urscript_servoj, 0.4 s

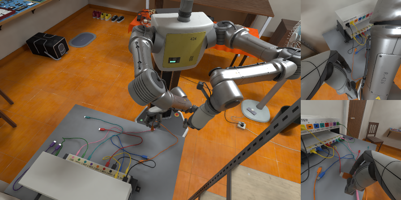R joints 95 29 -121 122 -101 90 50, 403 -218 106, 41 -15 -90, -32 -95 1, 2, tips 18 38 122, 19 64 123, 7 48 68, -11 47 60. L joints 95 35 -74 105 110 -71 57, 494 -86 315, -66 6 -75, -59 58 56, 15, tips 16 -29 122, 17 -73 124, 7 -47 80, -11 -44 72. Torso joints 770. Base. Camera 879 -369 923, -63 17 -76, 21 98 4
servoj([1.6566, 0.5095, -2.1168, 2.1222, -1.7551, 1.5682, 0.8716]) # right
rq_move(250) # right
set_thumb([0.018, 0.038, 0.122]) # right
set_index([0.019, 0.064, 0.123]) # right
set_middle([0.007, 0.048, 0.068]) # right
set_ring([-0.011, 0.047, 0.060]) # right
servoj([1.6502, 0.6114, -1.2943, 1.8298, 1.9130, -1.2391, 0.9900]) # left
rq_move(218) # left
set_thumb([0.016, -0.029, 0.122]) # left
set_index([0.017, -0.073, 0.124]) # left
set_middle([0.007, -0.047, 0.080]) # left
set_ring([-0.011, -0.044, 0.072]) # left
set_torso([0.770])
set_base([0.000, 0.000, 0.0000])

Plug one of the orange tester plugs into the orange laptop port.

servoj([1.7023, 0.4532, -2.2892, 2.3335, -2.1184, 1.5936, 0.7912]) # right
rq_move(255) # right
set_thumb([0.019, 0.058, 0.113]) # right
set_index([0.023, 0.045, 0.112]) # right
servoj([1.4914, 0.3034, -1.3519, 1.3296, 2.0833, -1.3396, 1.0710]) # left
set_thumb([0.016, -0.028, 0.122]) # left
set_index([0.018, -0.073, 0.124]) # left
set_ring([-0.011, -0.044, 0.071]) # left
